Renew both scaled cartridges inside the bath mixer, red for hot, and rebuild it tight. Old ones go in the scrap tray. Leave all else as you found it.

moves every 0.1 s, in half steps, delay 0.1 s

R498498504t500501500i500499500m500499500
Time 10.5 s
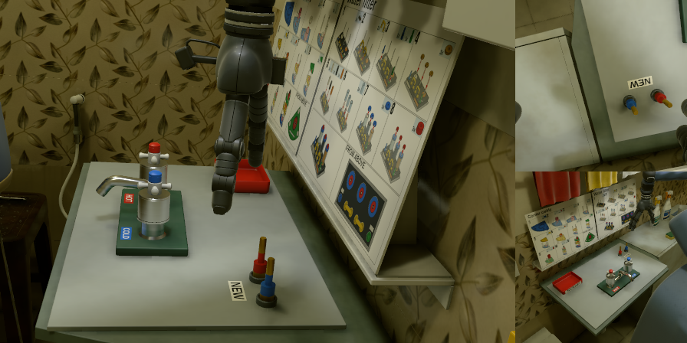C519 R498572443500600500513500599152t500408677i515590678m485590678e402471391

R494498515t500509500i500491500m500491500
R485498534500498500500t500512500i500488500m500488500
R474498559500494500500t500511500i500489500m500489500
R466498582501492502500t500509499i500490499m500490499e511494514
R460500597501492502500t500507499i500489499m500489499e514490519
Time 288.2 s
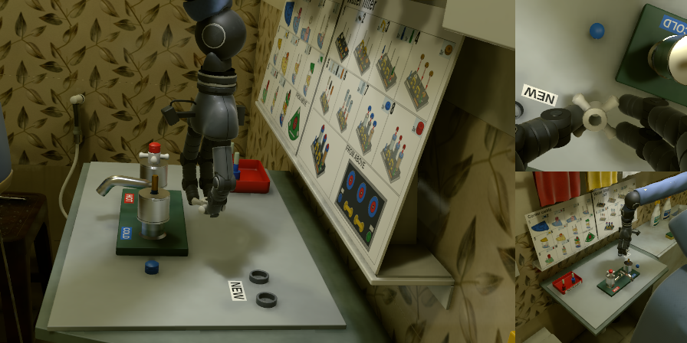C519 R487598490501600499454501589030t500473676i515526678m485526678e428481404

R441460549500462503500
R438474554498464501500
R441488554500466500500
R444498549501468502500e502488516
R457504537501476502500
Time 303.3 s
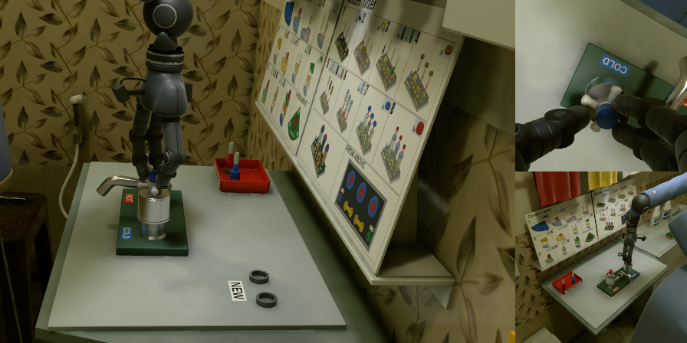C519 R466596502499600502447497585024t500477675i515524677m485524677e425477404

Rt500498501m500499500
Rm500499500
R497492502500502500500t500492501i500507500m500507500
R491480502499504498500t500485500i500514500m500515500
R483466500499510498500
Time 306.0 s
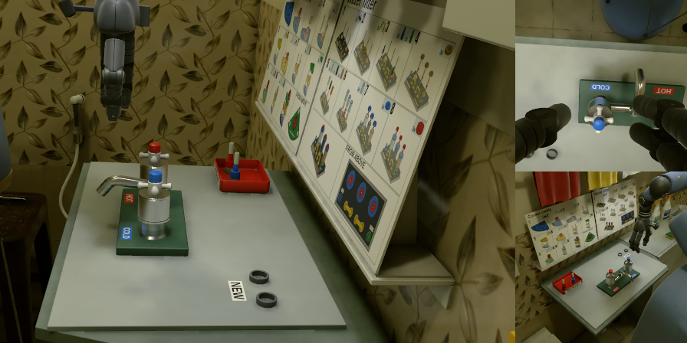C519 R447566500500600500485500599059t500458676i515540678m485541678e404463400

hold
hold
hold
hold
hold
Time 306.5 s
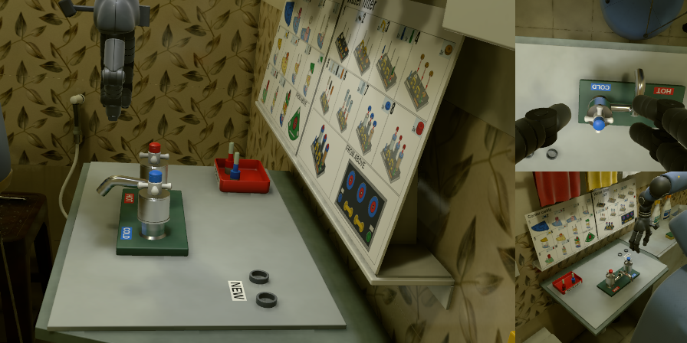C519 R448566500500600500485500599059t500458676i515540678m485541678e404463400

done
